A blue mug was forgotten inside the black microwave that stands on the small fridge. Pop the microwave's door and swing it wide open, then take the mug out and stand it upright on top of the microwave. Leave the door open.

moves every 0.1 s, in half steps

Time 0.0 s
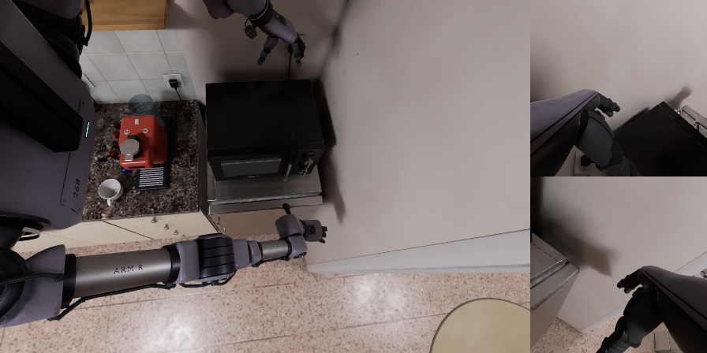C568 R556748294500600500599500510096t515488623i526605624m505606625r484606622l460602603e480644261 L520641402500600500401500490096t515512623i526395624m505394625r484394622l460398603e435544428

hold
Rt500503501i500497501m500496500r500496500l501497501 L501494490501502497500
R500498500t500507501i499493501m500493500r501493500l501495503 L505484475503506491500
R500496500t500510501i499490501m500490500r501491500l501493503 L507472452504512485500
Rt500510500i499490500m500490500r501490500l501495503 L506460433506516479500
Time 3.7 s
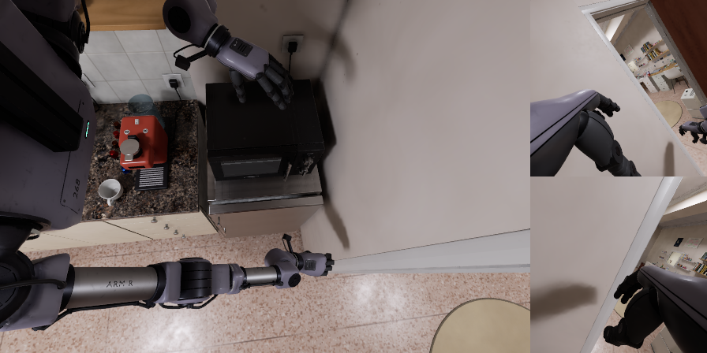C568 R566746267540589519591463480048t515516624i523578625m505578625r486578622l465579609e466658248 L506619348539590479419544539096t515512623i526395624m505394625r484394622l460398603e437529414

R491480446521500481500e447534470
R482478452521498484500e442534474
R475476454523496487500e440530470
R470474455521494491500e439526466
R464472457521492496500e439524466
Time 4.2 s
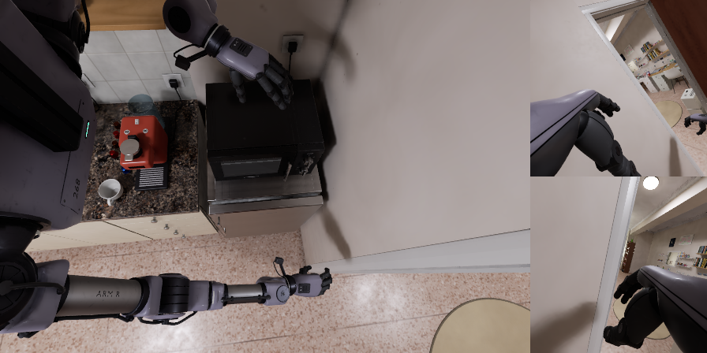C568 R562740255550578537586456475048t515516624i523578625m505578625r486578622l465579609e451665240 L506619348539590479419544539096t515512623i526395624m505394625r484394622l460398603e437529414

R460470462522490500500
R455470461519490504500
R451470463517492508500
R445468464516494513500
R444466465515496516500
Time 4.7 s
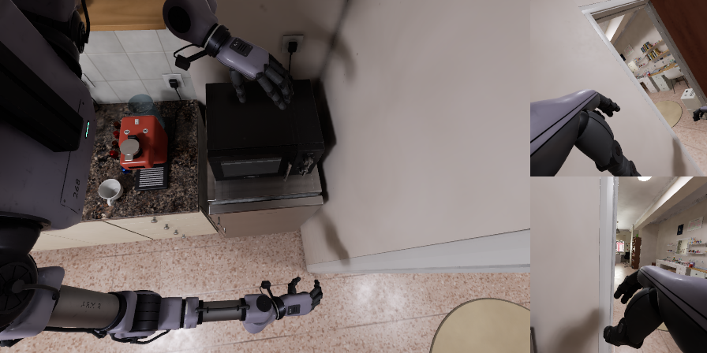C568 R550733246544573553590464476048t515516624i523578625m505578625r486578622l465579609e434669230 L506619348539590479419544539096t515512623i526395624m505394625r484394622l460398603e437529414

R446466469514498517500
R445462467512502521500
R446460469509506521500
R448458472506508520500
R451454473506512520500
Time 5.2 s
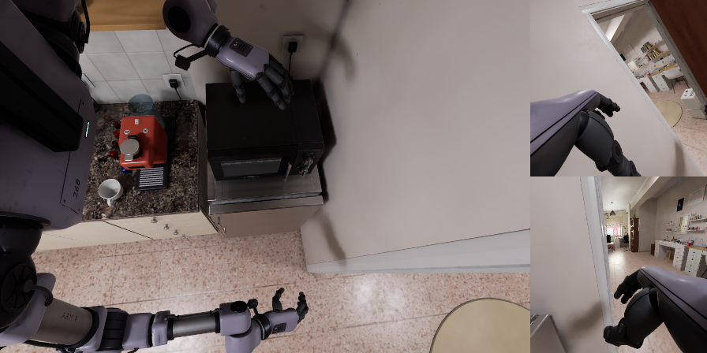C568 R533721236530575559595485471048t515516624i523578625m505578625r486578622l465579609e417669221 L506619348539590479419544539096t515512623i526395624m505394625r484394622l460398603e437529414

R455450475505516518500
R456448477504518517500
R460446479503520512500
R463442481504522509500
R466440484504524507500
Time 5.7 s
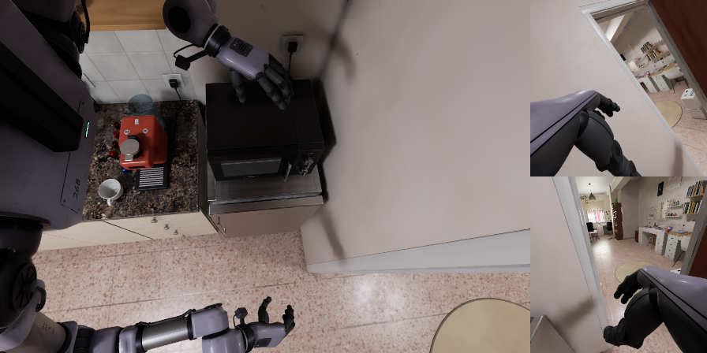C568 R521707230530577556589499454048t515516624i523578625m505578625r486578622l465579609e403664212 L506619348539590479419544539096t515512623i526395624m505394625r484394622l460398603e437529414

R467436486504524502500
R471438488504524499500
R475438491506522498500
R477440494507522496500
R478440496506520494500
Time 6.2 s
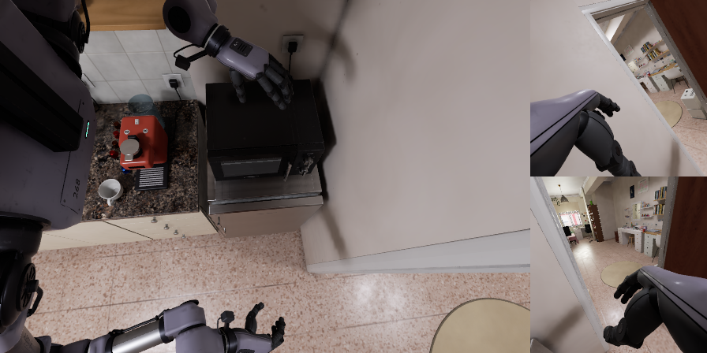C568 R514689226542575552577501436048t515516624i523578625m505578625r486578622l465579609e393658206 L506619348539590479419544539096t515512623i526395624m505394625r484394622l460398603e437529414

R479444497506518494500
R482448498507518493500
R483454499507516493500
R486460500504512492500
R490464499504510492500
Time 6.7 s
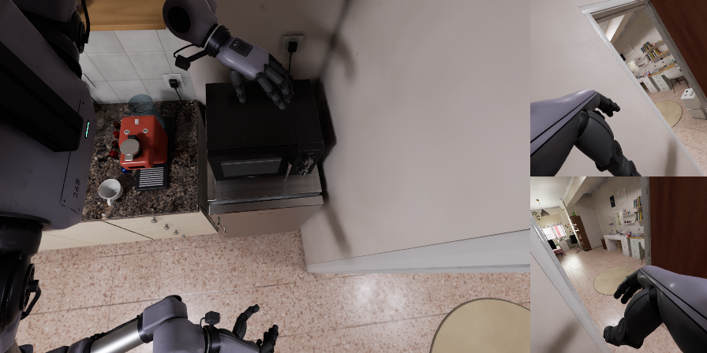C568 R509675226555569548566500425048t515516624i523578625m505578625r486578622l465579609e387654202 L506619348539590479419544539096t515512623i526395624m505394625r484394622l460398603e437529414

R491472501506508494500
R493478500504506495500
R496484501
R498494501
hold
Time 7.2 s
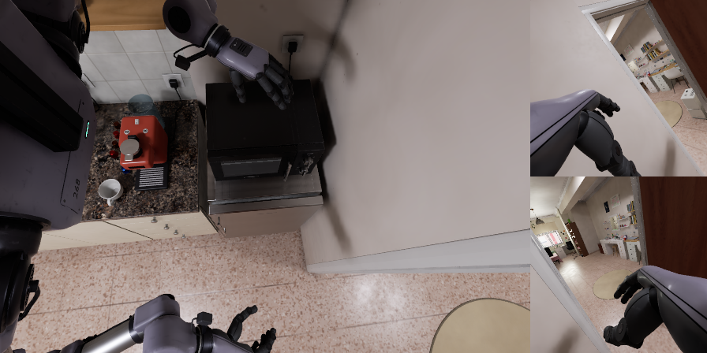C568 R508670226559565547562500422048t515516624i523578625m505578625r486578622l465579609e386652201 L506619348539590479419544539096t515512623i526395624m505394625r484394622l460398603e437529414

hold
B500500502
B500498507
B500495516
B500493526
B500491536
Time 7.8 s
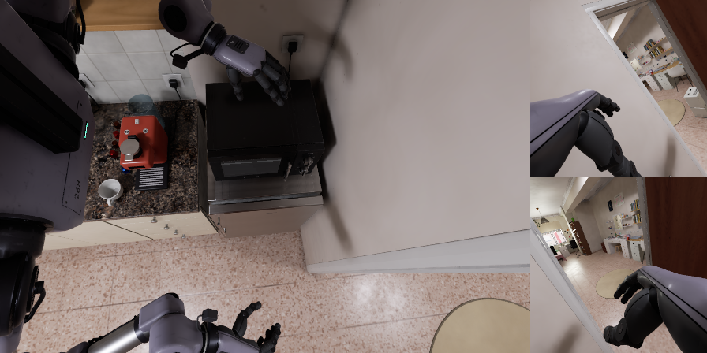C568 R511670229557565549566500424048t515516624i523578625m505578625r486578622l465579609e391652198 L504619351540590481417544535096t515512623i526395624m505394625r484394622l460398603e433529414

B500488544
B500486551
B501484558
B501483565
B501482569
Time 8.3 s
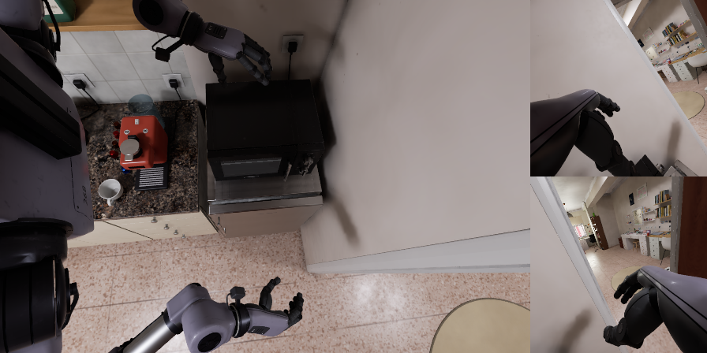C568 R526670245546565560579500439048t515516624i523578625m505579625r486578622l465579609e413652191 L494619363543590489412544517096t515512623i526395624m505394625r484394622l460398603e411529411

B501481573
B501479578
B501478580
B501478582
B501478582
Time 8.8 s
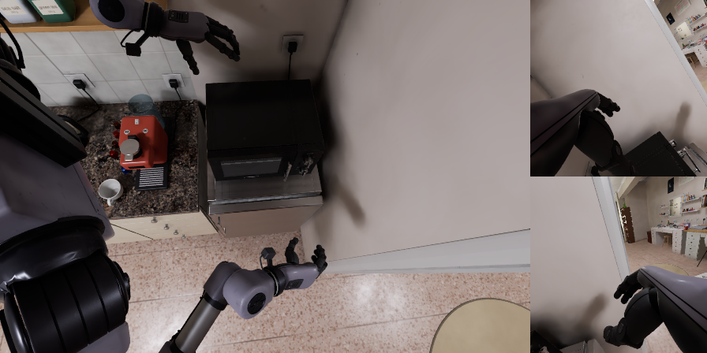C568 R539670273527566571594500465048t515516624i523578625m505578625r486578622l465579609e448652189 L475619376544590502411544491096t515512623i526395624m505394625r484394622l460398603e381529398

B501479579
B502479577
B502480574
B501481572
B500483567
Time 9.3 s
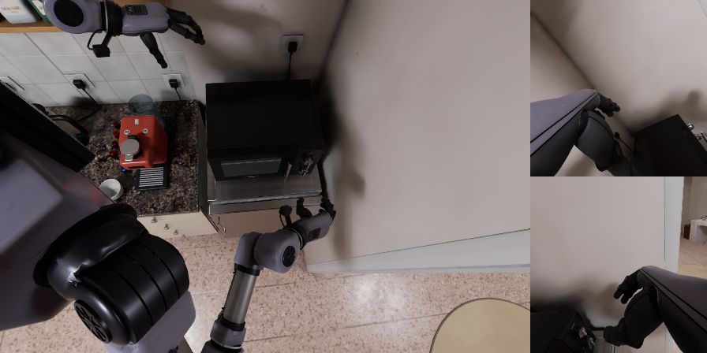C568 R545670303505566575600500493048t515516624i523578625m505578625r486578622l465579609e481652196 L453619384542590515417544466096t515512623i526395624m505394625r484394622l460398603e357529378

B500485559
B501486551
B501488544
B500490537
B500493528
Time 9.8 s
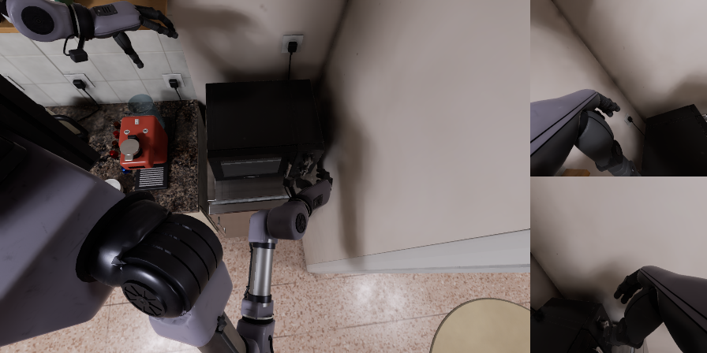C568 R543670323491566575599500512048t515516624i523578625m505578625r486578622l465579609e501652206 L438619385538590522425544451096t515512623i526395624m505394625r484394622l460398603e345529361

B500495519
B500497510
hold
hold
hold
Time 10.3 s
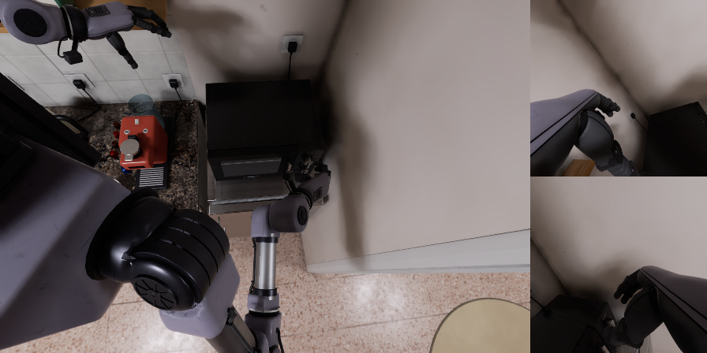C568 R542670327488565575599500516048t515516624i523578625m505578625r486578622l465579609e505652208 L435619385537590524427544448096t515512623i526395624m505394625r484394622l460398603e344529357

hold
R500504500 L500504500
R500512500e500512500 L500512500e500512500
R500524500e503526501 L500524500e499526498
R500538500e502538499 L500538500e499538498
R500546500e496546501 L500546500e502546503
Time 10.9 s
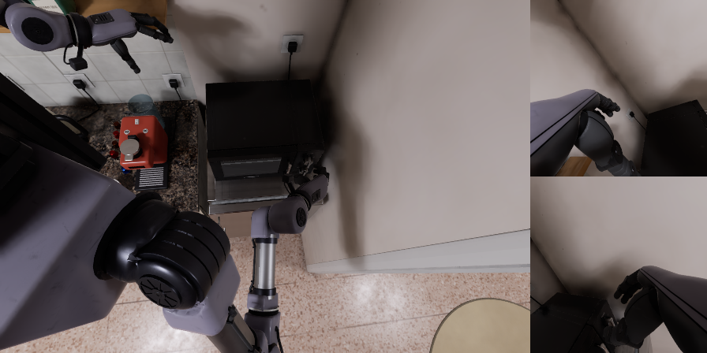C568 R543675327488566575599500516048t515516624i523578625m505578625r486578622l465579609e504657208 L435624385537590524427544448096t515512623i526395624m505394625r484394622l460398603e344534358

R500552500e489548502 L500552500e504548507
R500548500e494544502 L500548500e503546505
R500542500e500540500 L500542500e501542502
R500540500e500540500 L500540500e500542500
R500542500e498542501 L500542500e500542500
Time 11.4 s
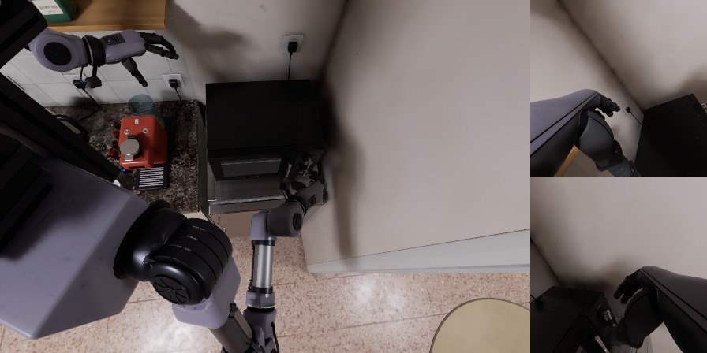C568 R542688327488565575599500516048t515516624i523578625m505578625r486578622l465579609e503669208 L435637385537590524427544448096t515512623i526395624m505394625r484394622l460398603e344546359

R500542500e500542500 L500542500e500542500
R500542500e500542500 L500542500e500542500
R500540500e500540500 L500540500e500540500
R500540500e500540500 L500540500e500540500
R500536500e503538501 L500536500e499538498
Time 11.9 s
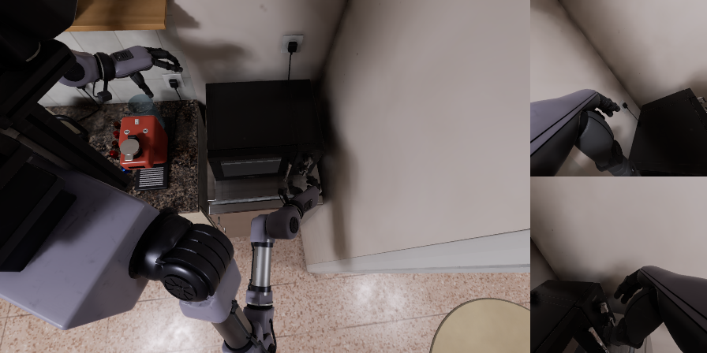C568 R542698327488565575599500516048t515516624i523578625m505578625r486578622l465579609e503680208 L435647385537590524427544448096t515512623i526395624m505394625r484394622l460398603e345557359

R500538500e502538499 L500538500e499538498
R500540500e502540499 L500538500e500540500
R500540500e502540499 L500540500e500540500
R500534500e506538498 L500536500e497538495
R500524500e513530498 L500524500e495530489
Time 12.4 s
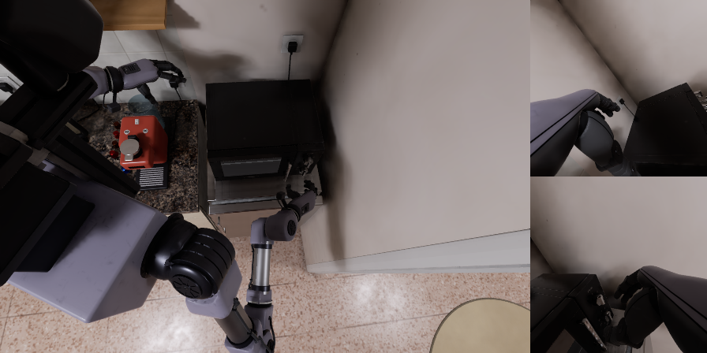C568 R542710327488565575599500516048t515516624i523578625m505578625r486578622l465579609e503691208 L435658385537590524427544448096t515512623i526395624m505394625r484394622l460398603e344568359

Re509514499 L500510500e496514491
hold
L500500500
hold
hold
